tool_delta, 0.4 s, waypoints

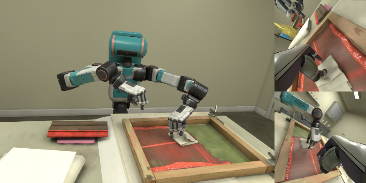R 55 367 815, 34 94 -10, 89 -35 -28, 0, tips 21 45 80, 18 50 119, 6 37 87, -9 31 78, -20 32 71. L 225 474 803, 12 98 -18, 91 -4 42, 16, tips 15 -22 122, 15 -71 123, 6 -36 86, -8 -31 78, -18 -32 70. Camera 504, 3 34 94, 100 -10 0

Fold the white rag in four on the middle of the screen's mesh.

R500500500t500500500i500500500m500500500r500500500l500500500 L500499501500500500499t500500500i500499500m500500500r500500499l500500500
